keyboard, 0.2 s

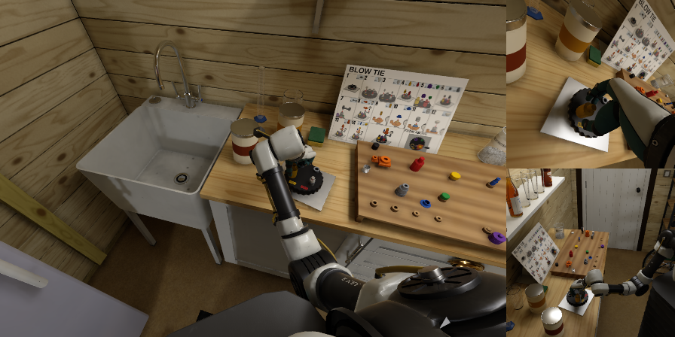R 135 561 504, 0 100 0, 59 0 81, 38, tips 12 21 124, 24 74 125, 6 73 125, -10 41 60, -21 39 54. Base. Head -21 48. Camera 1548, 0 75 67, 100 0 0

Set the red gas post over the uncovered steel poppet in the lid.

> d14 r20 q1 z3 thumb 1 0 0 index 0 1 0 ring 1 -1 4 little -1 0 1
